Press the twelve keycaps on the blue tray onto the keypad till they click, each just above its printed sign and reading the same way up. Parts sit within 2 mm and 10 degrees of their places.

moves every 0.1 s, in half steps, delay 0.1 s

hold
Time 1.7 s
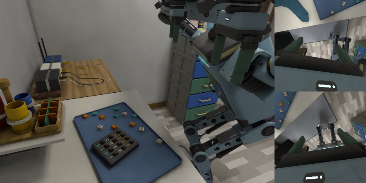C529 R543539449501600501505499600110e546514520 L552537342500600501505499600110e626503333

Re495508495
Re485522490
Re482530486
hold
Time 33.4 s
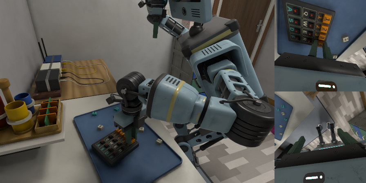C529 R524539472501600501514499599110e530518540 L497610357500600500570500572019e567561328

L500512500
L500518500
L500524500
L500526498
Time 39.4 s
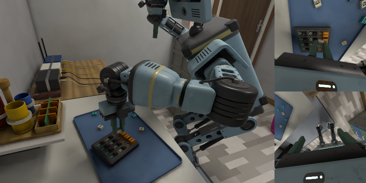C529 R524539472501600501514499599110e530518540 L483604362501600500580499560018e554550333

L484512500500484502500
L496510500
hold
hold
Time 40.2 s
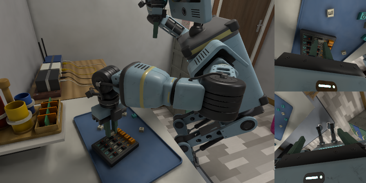C529 R524539472501600501514499599110e530519540 L478607362500600500569500572018e550549334

L500516498
L500516500
L500514500
L500514500
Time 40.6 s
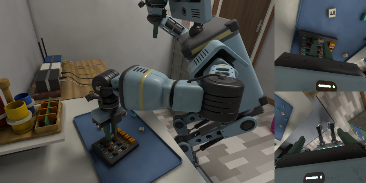C529 R524539472501600501514499599110e530519540 L478610362500600500569500573018e550549334

L500516500
L500522500
L500524498
L500526498
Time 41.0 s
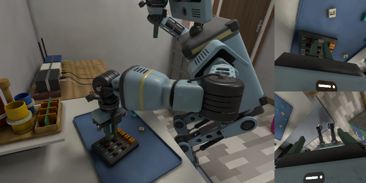C529 R525538472500600501513499599110e530518540 L478611362499600500569500573018e549550334

hold
hold
L502514498
L502502500
L502500500
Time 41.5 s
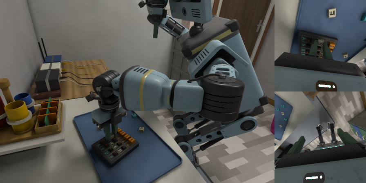C529 R524539472501600501514499599110e530519540 L478611362500600500569500573018e550550334

L502500500500500500510
L502500500500500500507
hold
hold
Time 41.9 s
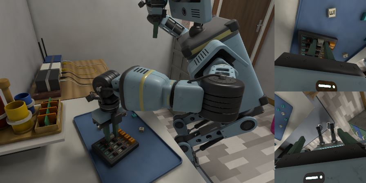C529 R524539472501600501514499599110e530519540 L478611362500600500569500573025e550550334

L498496500
L500482500
L500468500500502500500
L504468502500510500500
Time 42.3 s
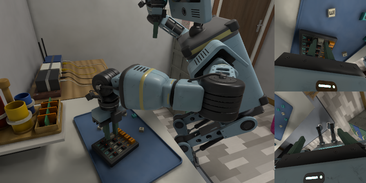C529 R524539472501600501514499599110e530518540 L478608362500600500569500573025e550549334

L509476505500524500500
L519488510500548500500
L527496513500568500500
L532500516500582498500
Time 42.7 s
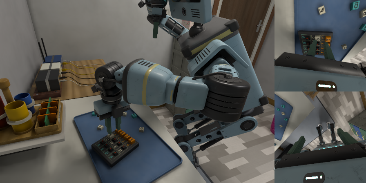C529 R524539472501600501513499599110e530519540 L481604363500600500585500552025e552549334

L534500518500590498500
L536500520500594498500
L538502521500594498500
L536500520500596500500
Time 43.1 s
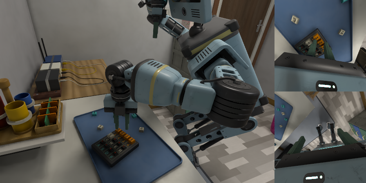C529 R524539472501600501514499599110e530519540 L489604368500600500599500488025e556551332

L536500518500596500500
L536500518500594498500
L536502518500592498500
L536500520500592498500
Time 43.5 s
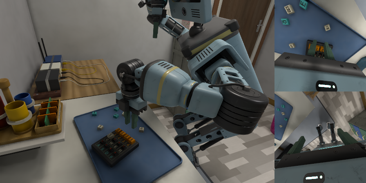C529 R524539472501600501514499599110e530519540 L497604372500600500568500426025e560554330

L536502518500592498500
L534508518500588498500
L530518516502580498500
L521524511500558498500
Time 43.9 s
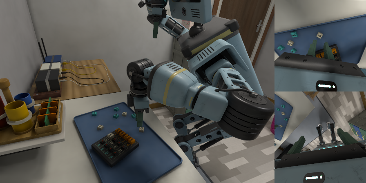C529 R524539472501600501514499599110e530519540 L504605376500600500508500400025e564557328

L513528508500536500500
L505520505500516500500
L502512500
hold
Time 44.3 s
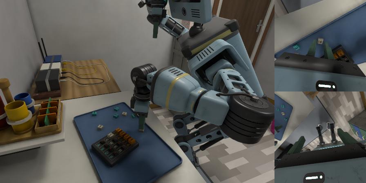C529 R524539472501600501514499599110e530519540 L507610377500600500484500401025e566559328

hold
hold
L500508500
L502518500
L502524500
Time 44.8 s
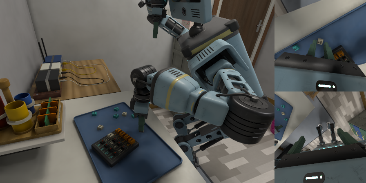C529 R524539472501600501514499599110e530519540 L507611377500600500485500401025e566559328

L500522500
L500516500
L500506500500502500484
L500502500
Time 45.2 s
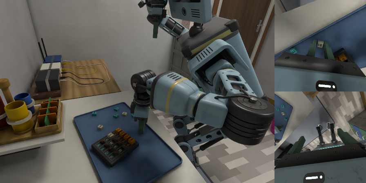C529 R524539472501600501514499599110e530519540 L507615377500600500485500401025e566560328

hold
hold
L500498500
L500484500
L500468500500498500500
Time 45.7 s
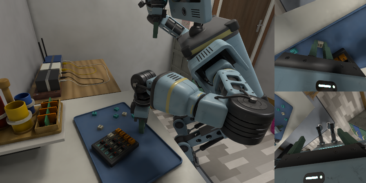C529 R524539472501600501514499599110e530519540 L507615377500600500484500401019e566560328

L496460498500488500500
L491462493500474500500
L483466488500452500500
L478472483500432500500
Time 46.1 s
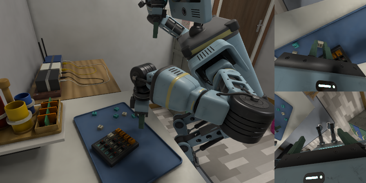C529 R524539472501600501514499599110e530519540 L506608376500600500493500400019e565559328

L472482479500418502500
L469494476500410502500
L469500476500406500500
L469500476500406500500
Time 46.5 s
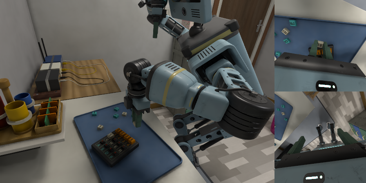C529 R524539472501600501514499599110e530519540 L500604372500600500549500413019e563556329

L469500476498406502500
L469500476498406502500
L467500476500406502500
L467500476500406502500e483490506
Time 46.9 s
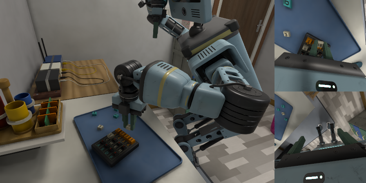C529 R524539472501600501514499599110e530519540 L493604367500600500594500465019e560553330

L469500476500406502500e483494506
L471500476500406500500e481492508
L470500478500412500500
L474502481498422502500
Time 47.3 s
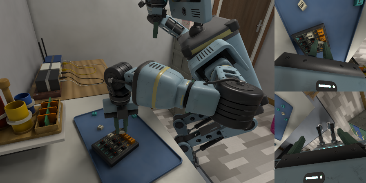C529 R524539472501600501513499599110e530518540 L486604362500600500594500534019e557551331

L482508486498444502500
L489514491500466500500
L495512495500484500500
L498508500
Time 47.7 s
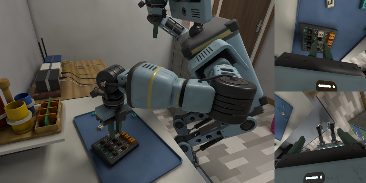C529 R524539472501600501514499599110e530519540 L482605358500600500571500570019e554549332

hold
L500502500
hold
hold
L500504502500498500500
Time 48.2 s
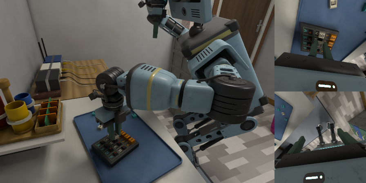C529 R524539472501600501514499599110e530519540 L482607358500600500569500572019e554549332

L498510502
L498514502500498500500
L498516500
L500516500
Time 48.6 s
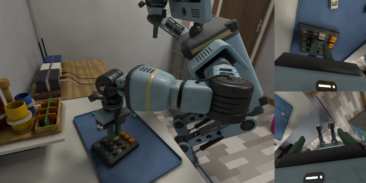C529 R524539472501600501514499599110e530519540 L482609359500600500568500573019e554549333

L500514500
L500514500
L500516498
L500522498
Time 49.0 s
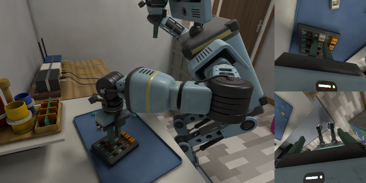C529 R525539472501600501513499599110e530518540 L481610359500600500568501573019e553549333

L502524498
L502524498
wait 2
L502512500
L502502500
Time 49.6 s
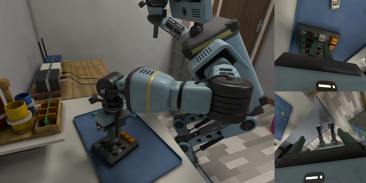C529 R525539472501600500513499599110e530519540 L481611359499600499568501573019e553549333

L502500500
L502500500500500500510
L502500500500500500507
hold
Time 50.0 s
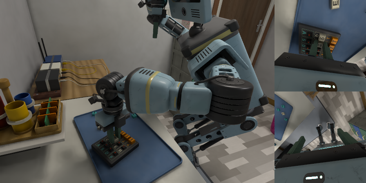C529 R524539472501600501514499599110e530519540 L481611359500600500568500573019e554550333

hold
L500496500
L500482500
L498468502
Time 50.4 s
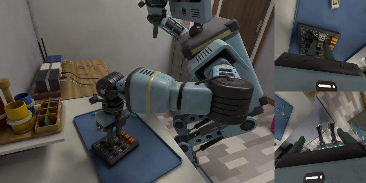C529 R524539472501600501514499599110e530518540 L482611359500600500568500573026e554550332

L491466511500496500500
L481476524500488500500
L462488544500478500500
L446498562500470500500
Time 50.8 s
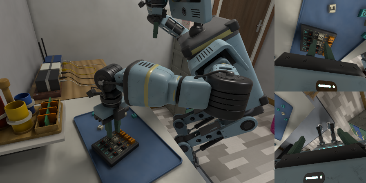C529 R524539472501600501514499599110e530518540 L480604361500600500565500576026e552546334

L439508571500466500500e428470550
L441518569500466502500
L458524551500474502500
L474526531500484500500
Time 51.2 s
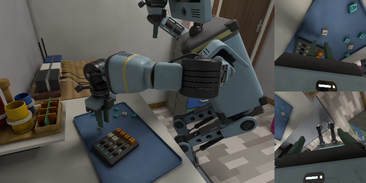C529 R524539472501600501514499599110e530518540 L468606375500600500546500589026e537540344

L488520513
L496512503502498502500
hold
L502502500500500500500
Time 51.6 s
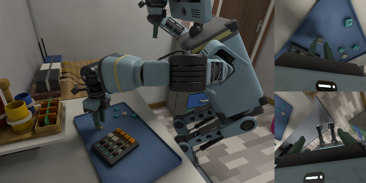C529 R524539472501600501513499599110e530518540 L464610379501600500539500592026e533540348

hold
L500500500
hold
L498508500
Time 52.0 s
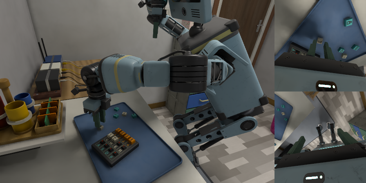C529 R524539472501600501514499599110e530519540 L464610379500600500539500592026e533540348

L498518500500498500500
L500524500
L500522500
L500514500
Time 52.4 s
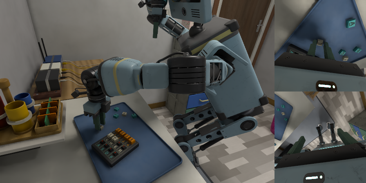C529 R524539472501600501514499599110e530519540 L464614379500600500538500593026e532541348

L500506500500500500484
L500502500
hold
hold
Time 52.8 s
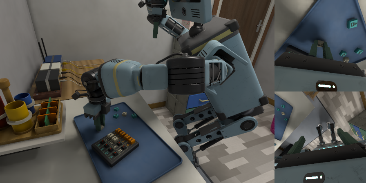C529 R524539472501600501514499599110e530519540 L464615379500600500538500593019e532541348

L500498500
L500484500
L500468498
L502462496500488500500
L507462491500472500500
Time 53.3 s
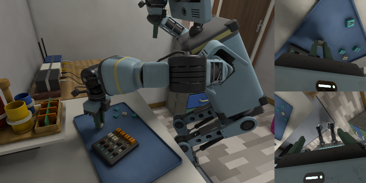C529 R524539472501600501514499599110e530519540 L464612379500600500538500593019e532540348

L516466484500448500500
L523472477500426502500
L526484471500410502500
L528494469500402500500e531508476
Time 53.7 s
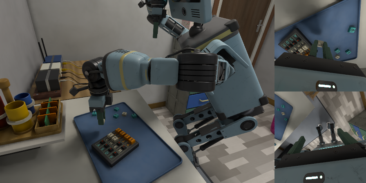C529 R524539472501600501513499599110e530519540 L468604375499600500494500600019e537538345

L526500469500400500500e527514477
L528502469500398500500
L528500467500398500500
L528500467500398502500
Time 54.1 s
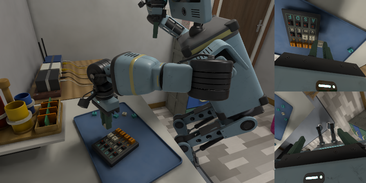C529 R524539472501600501514499599110e530519540 L473604369500600500434500575019e544540340

L528500467498396502500
L530500469498396500500
L530500469500396500500
L528500469500398500500e533530480
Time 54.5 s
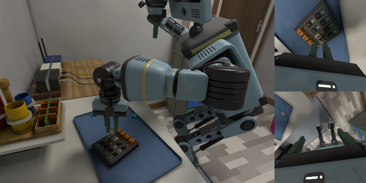C529 R524539472501600501514499599110e530519540 L480604362500600500400500499019e551542335

L526500469500404500500
L523502473498416500500
L516508482498438500500
L509514489500460500500
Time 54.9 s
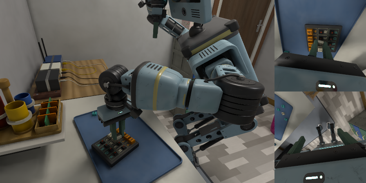C529 R524539472501600501514499599110e530519540 L485604355500600500422500437019e558548331

L505514495500480500500
L502510498
hold
hold
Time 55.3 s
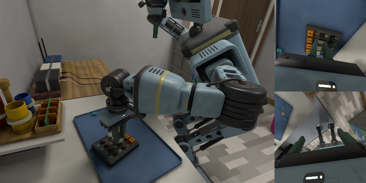C529 R524539472501600501514499599110e530519540 L486606354500600500431500428019e559550330

hold
L498506498
L498512498
L500516500
L500516500
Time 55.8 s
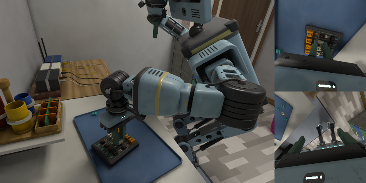C529 R524539472501600501514499599110e530519540 L486608354501600500431500428019e559550330

L500514500
L500514500
L500514500
L500520500
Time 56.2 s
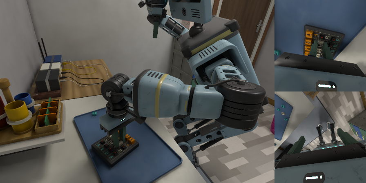C529 R525539472501600501513499599110e530519540 L486610354500600500431500428019e559551330

L500524498
L502528498
hold
hold
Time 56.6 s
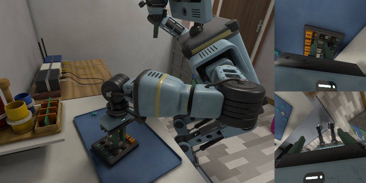C529 R525539472500600500513499599110e530519540 L486610354499600499431499428019e559551331

L502516500
L502504500
L502500500
L502500502500500500510
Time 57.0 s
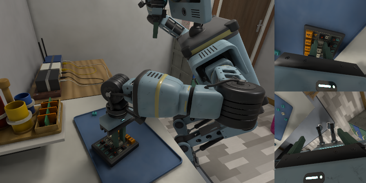C529 R524539472501600501514499599110e530519540 L486610354500600500431500428019e559551331

L502500502500500500507
L500500500
hold
L500498500
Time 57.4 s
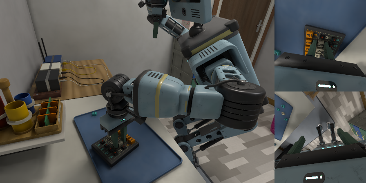C529 R524539472501600501514499599110e530519540 L486611354500600500431500428026e559551330

L500482500
L500466502
L501468508500510500500
L500478516500526500500
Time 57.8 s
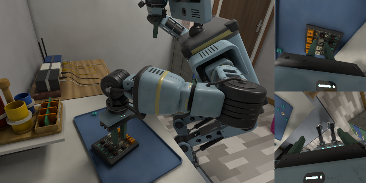C529 R524539472501600501514499599110e530519540 L486606355500600500430500428026e559550331

L500488530500550500500
L500496546500570500500
L501500557500586498500
L501500561500594498500
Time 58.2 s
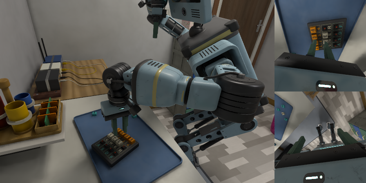C529 R524539472501600501514499599110e530519540 L486604361500600500410500456026e557547331

L501500561502596498500e478484512
L501500561502596498500e476484513
L501500563500598500500e474484515
L501500563500598500500
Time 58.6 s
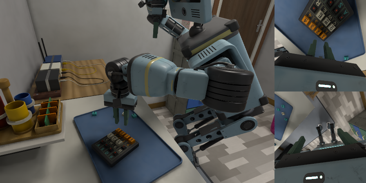C529 R524539472501600501513499599110e530519540 L487604376500600500406500534026e552543334

L501500561500596498500
L501500563500596498500
L501500563502598498500
L503502561502596498500
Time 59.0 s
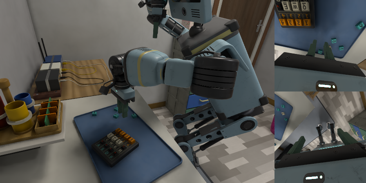C529 R524539472501600501514499599110e530519540 L487604389500600499452501588026e545538339

L501508557500590500500
L502518551500582500500e467498524
L499524538500560500500
L499528522500536500500
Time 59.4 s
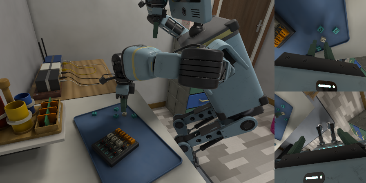C529 R524539472501600501514499599110e530518540 L487606401500600500514500599026e539535345

L501520510502516500500
L502512502
L500504500500500500500
hold
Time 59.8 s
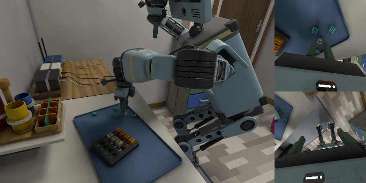C529 R524539472501600501513499599110e530518540 L488610403500600500525500597026e536536346

hold
hold
L498508498
L498518498
L500524498
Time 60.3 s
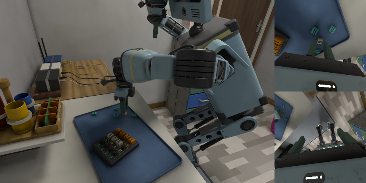C529 R524539472501600501514499599110e530519540 L487611403500600500525500597026e536536346

L500524500
L500516500
L500506500500498500484
hold
